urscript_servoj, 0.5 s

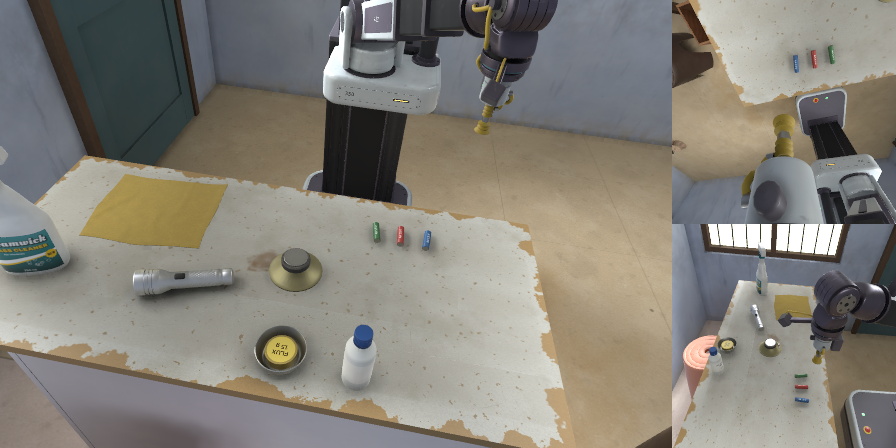R joints -20 111 125 125 0 -111 20, 690 238 270, 0 0 -100, 0 -100 0, 40. Torso joints 524. Camera 1349 89 636, -72 -8 -69, -17 98 6
servoj([-0.3555, 1.9329, 0.125, 0.125, 0.0035, -1.9325, 0.3565])
rq_move(0)
set_torso([0.524])

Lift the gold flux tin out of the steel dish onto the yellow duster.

servoj([-0.2150, 1.8521, 0.151, 0.151, 0.0003, -1.8501, 0.2152])
